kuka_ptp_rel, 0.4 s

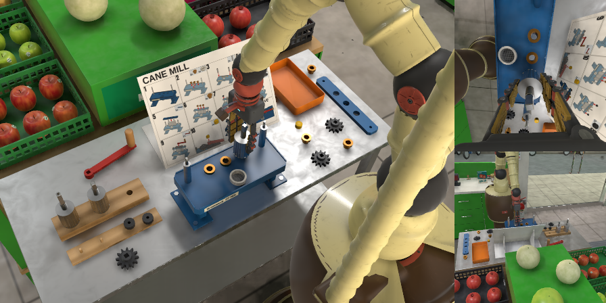R joints -7 13 37 106 1 23 91, 483 59 166, 0 0 -100, 99 11 0, 49. Torso joints 312. Base. Camera -171 591 1233, 48 -36 -80, -56 -83 3

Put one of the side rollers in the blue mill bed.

PTP_REL {A1 -0.04, A2 0.87, A3 0.38, A4 -0.45, A5 -0.15, A6 -0.66, A7 0.16}
GRIP(63.9)
